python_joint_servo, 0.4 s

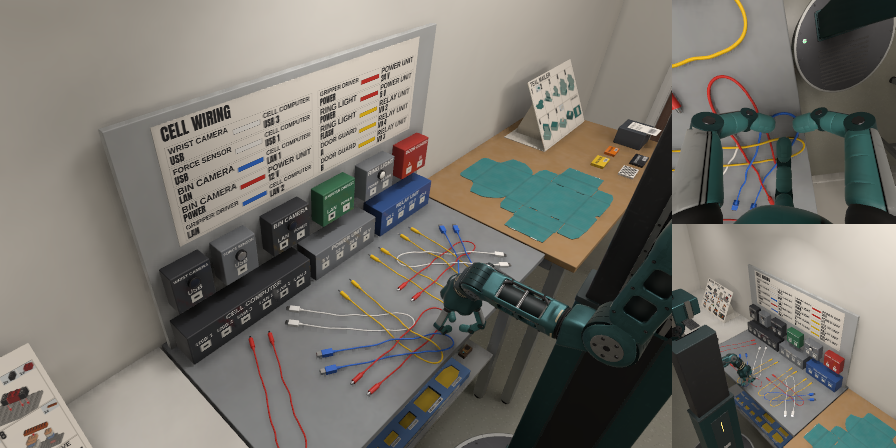R joints 95 -1 87 -30 -57 -129, 2 -333 45, 0 0 -100, 73 69 0, 23, tips 0 -20 136, 17 10 136, -17 10 137. Torso joints 839. Base. Camera 803 -62 976, -61 -51 -61, -64 77 1
arm.servo_j([1.665, -0.022, 1.516, -0.525, -0.998, -2.247])
arm.gripper.move(0.023)
arm.move_thumb(0.000, -0.020, 0.136)
arm.move_index(0.017, 0.010, 0.136)
arm.move_middle(-0.017, 0.010, 0.137)
torso.move(0.839)
base.move(0.000, 0.000, 0.000)

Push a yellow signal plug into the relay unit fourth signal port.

arm.servo_j([1.655, 0.003, 1.372, -0.574, -0.901, -2.160])
arm.move_thumb(0.000, -0.019, 0.137)
arm.move_index(0.017, 0.010, 0.137)
base.move(0.000, 0.000, 0.001)
